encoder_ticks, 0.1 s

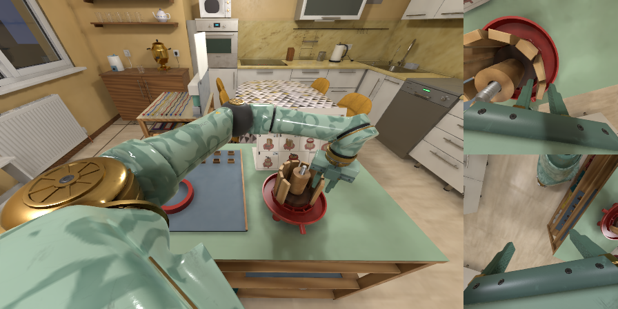R joints 132 59 -94 115 -112 133 -170, 390 -271 378, 0 0 -100, 0 100 0, 110. L joints 95 23 -91 76 -125 105 39, 568 122 155, 1 0 -100, 31 -95 0, 30. Torso joints 308. Base. Head 50 40. Camera 133 65 563, 49 59 -64, 76 -64 0
3555,2719,979,3359,779,3558,119,110,3133,2306,1007,2911,621,3238,2486,30,308,0,0,2048,2615,2503

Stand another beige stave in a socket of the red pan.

3555,2719,979,3360,779,3558,119,110,3141,2306,1007,2911,624,3246,2482,30,308,0,0,2048,2615,2503
